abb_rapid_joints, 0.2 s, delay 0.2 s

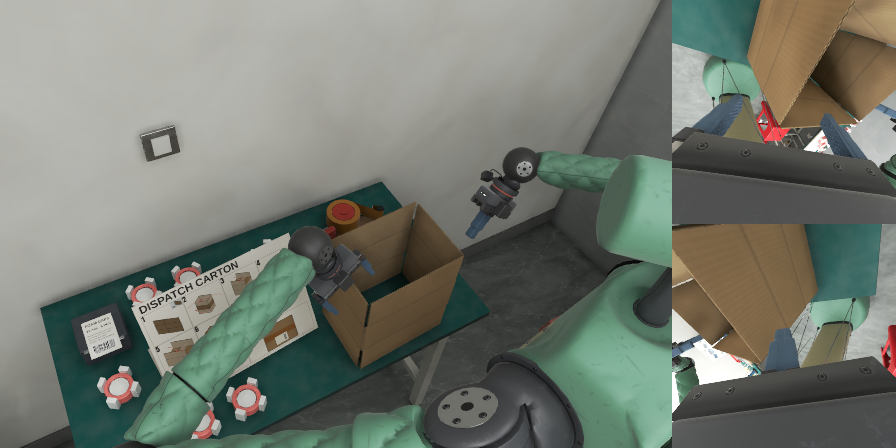R joints 12 73 -29 129 96 -66 52, 515 -301 295, -4 60 -80, -25 -78 -57, 0. L joints 52 50 -65 130 84 -77 76, 531 79 329, -15 -45 -88, 11 -89 44, 110. Torso joints 909. Base. Camera 5 567 1375, 51 -41 -75, -59 -81 5
T_ROB_R: MoveAbsJ [12.4,72.6,-28.9,128.6,96.4,-65.5,51.7], vmax, fine, tool0;
T_ROB_R: g_MoveTo 0.0;
T_ROB_L: MoveAbsJ [52.1,49.9,-65.4,129.7,84.5,-77.1,76.3], vmax, fine, tool0;
T_ROB_L: g_MoveTo 109.7;
Set_torso [909.3];
Set_base [0.0,0.0,0.0];

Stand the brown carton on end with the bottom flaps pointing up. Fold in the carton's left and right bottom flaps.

T_ROB_R: MoveAbsJ [16.5,68.4,-32.7,135.1,81.1,-69.1,55.2], vmax, fine, tool0;
T_ROB_L: MoveAbsJ [55.0,42.8,-70.4,131.8,71.3,-82.3,77.5], vmax, fine, tool0;
Set_base [-0.1,0.1,0.0];
